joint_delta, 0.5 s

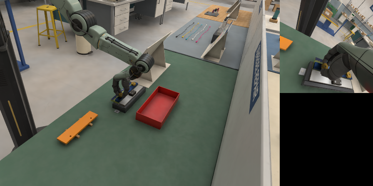R joints 47 43 33 13 -111 -159, 444 -353 75, 0 0 -100, -40 92 0, 20, tips 21 36 148, 31 75 150, 8 74 149, -14 52 67. Torso joints 825. Base. Camera 118 -1179 712, 38 72 -57, 91 -41 10

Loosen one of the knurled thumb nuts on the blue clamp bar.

R515484530540501568503t500499500i500501500m500501500r500500500 B500500500
